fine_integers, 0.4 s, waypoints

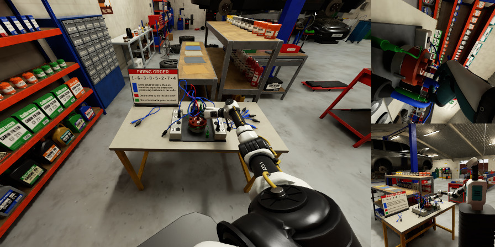R 622 -521 162, 85 -22 -47, 25 97 0, 7, tips 18 29 107, 18 60 108, 6 43 74, -10 40 66, -21 39 60. Base. Head -30 42. Camera 64 -47 725, 64 -37 -67, -50 -87 0
62166,-52120,16249,2595,20502,-1499,737,1796,2938,10671,1815,6032,10803,634,4318,7422,-1008,3992,6615,-2123,3883,5973,0,0,0,-5227,7354

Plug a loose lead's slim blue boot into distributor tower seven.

62257,-52212,16342,2567,20494,-1497,0,1900,4408,9997,2107,4572,9999,635,4318,7223,-1008,3992,6415,-2123,3883,5774,-18,3,-5,-5225,7354
